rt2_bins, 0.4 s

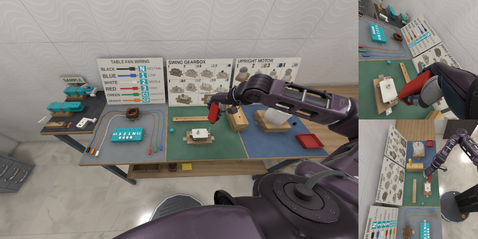R 409 -272 1058, 0 0 -100, 94 33 0, 36, tips 12 14 104, 17 62 105, 3 62 105, -10 63 103, -23 57 92. Base. Head -17 52. Camera 122 -25 1450, 59 -18 -79, -29 -96 0

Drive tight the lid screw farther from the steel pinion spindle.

0 127 128 124 128 128 128 190 129 129 128 128 128 128 128 128 128 128 128 128 128 128 128 128 128 128 128 128
